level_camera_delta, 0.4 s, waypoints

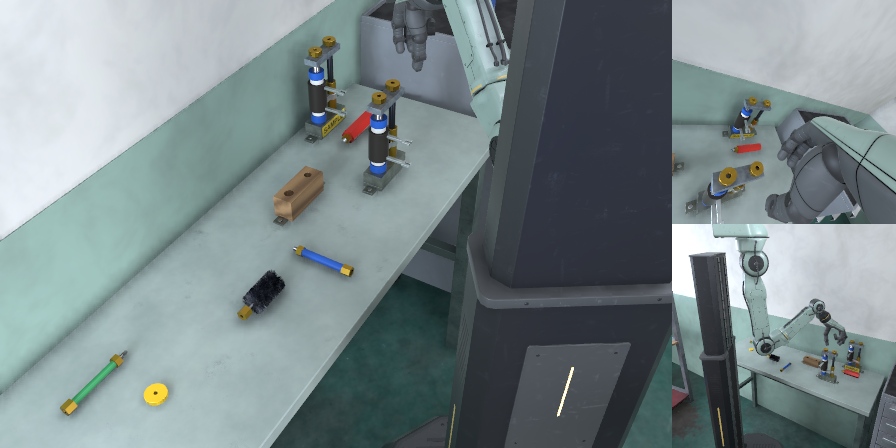R 125 660 1243, 0 100 0, -21 0 98, 53, tips 19 20 148, 31 93 150, 8 93 149, -13 48 80. Base. Camera 952, -2 66 75, 100 3 0

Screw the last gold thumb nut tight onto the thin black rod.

done
